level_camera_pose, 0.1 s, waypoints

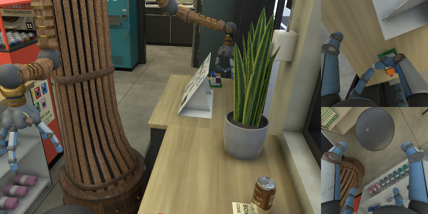R -482 588 815, 8 99 -9, -100 8 6, 195, tips 0 -110 179, 109 0 179, 0 109 179, -109 0 179. L 443 597 1731, 1 100 0, -98 1 -20, 9, tips 0 14 162, 121 0 175, 0 -14 162, -121 0 174. Base. Camera 1487, 0 45 89, 100 0 0
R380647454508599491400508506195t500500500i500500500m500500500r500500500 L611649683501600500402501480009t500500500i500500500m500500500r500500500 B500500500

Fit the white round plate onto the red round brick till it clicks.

R379647454508599491401508506195 L611651695500600500402500479000t500498499m500502497
